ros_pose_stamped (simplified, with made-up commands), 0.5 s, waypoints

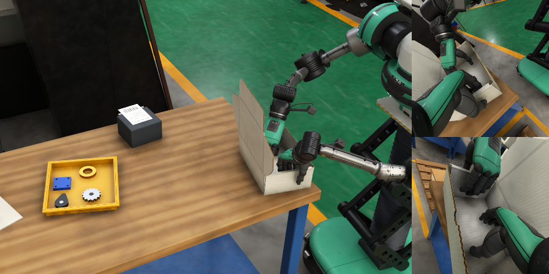R 523 -37 867, 0 -1 -100, 72 70 0, 71, tips 14 8 125, 21 95 125, 4 93 125, -13 96 122, -28 97 106. L 509 104 891, -4 4 -100, 12 99 4, 17, tips 15 -32 122, 20 -63 124, 4 -64 123, -13 -62 122, -28 -64 109. Base. Camera 1253 1246 1973, -29 -76 -57, -94 34 2
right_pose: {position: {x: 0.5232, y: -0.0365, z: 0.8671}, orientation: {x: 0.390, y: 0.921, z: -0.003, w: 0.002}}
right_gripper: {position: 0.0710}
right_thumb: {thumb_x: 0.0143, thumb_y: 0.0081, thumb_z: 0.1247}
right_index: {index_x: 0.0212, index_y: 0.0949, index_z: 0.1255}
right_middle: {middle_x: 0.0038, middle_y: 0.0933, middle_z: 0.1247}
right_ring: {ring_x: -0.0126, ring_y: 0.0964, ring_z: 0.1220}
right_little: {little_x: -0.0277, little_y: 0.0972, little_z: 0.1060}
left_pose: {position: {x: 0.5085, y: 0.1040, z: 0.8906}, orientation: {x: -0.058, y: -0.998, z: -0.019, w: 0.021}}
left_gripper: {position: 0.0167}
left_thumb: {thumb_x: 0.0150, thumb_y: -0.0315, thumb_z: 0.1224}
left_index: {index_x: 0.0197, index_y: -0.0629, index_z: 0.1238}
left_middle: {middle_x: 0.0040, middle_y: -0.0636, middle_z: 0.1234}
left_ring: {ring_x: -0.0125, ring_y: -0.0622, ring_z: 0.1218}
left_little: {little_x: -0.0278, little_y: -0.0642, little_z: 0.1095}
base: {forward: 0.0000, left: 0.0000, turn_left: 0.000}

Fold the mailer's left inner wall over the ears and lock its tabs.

right_pose: {position: {x: 0.5208, y: -0.0401, z: 0.8479}, orientation: {x: 0.389, y: 0.921, z: -0.005, w: -0.004}}
right_gripper: {position: 0.0808}
right_thumb: {thumb_x: 0.0149, thumb_y: -0.0002, thumb_z: 0.1251}
right_index: {index_x: 0.0212, index_y: 0.0946, index_z: 0.1256}
right_middle: {middle_x: 0.0040, middle_y: 0.0955, middle_z: 0.1254}
right_ring: {ring_x: -0.0125, ring_y: 0.0965, ring_z: 0.1220}
right_little: {little_x: -0.0276, little_y: 0.0974, little_z: 0.1061}
left_pose: {position: {x: 0.5101, y: 0.1082, z: 0.8814}, orientation: {x: -0.054, y: -0.997, z: 0.052, w: 0.028}}
left_gripper: {position: 0.0000}
left_thumb: {thumb_x: 0.0198, thumb_y: -0.0663, thumb_z: 0.1061}
left_index: {index_x: 0.0200, index_y: -0.0430, index_z: 0.1159}
left_middle: {middle_x: 0.0048, middle_y: -0.0555, middle_z: 0.1204}
left_ring: {ring_x: -0.0117, ring_y: -0.0553, ring_z: 0.1195}
left_little: {little_x: -0.0277, little_y: -0.0649, little_z: 0.1095}
base: {forward: 0.0000, left: -0.0001, turn_left: 0.000}
